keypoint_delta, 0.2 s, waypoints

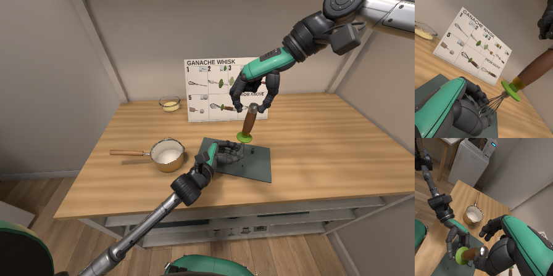R 107 224 325, -2 100 -2, -98 -1 21, 38, tips 15 21 124, 24 74 126, 6 74 125, -10 40 66, -21 39 59. L 99 403 324, 93 26 25, 26 -1 -97, 21, tips 15 -27 124, 21 -62 125, 5 -63 125, -13 -57 121, -28 -59 109. Base. Head 9 41. Camera 521, -1 72 69, 100 1 0

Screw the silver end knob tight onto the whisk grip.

R500500501498502524498500472t500500500r500500500l500500500 L499500500497500514505499485t501474491i499512496m499516491r500500500l500500500 B500500500
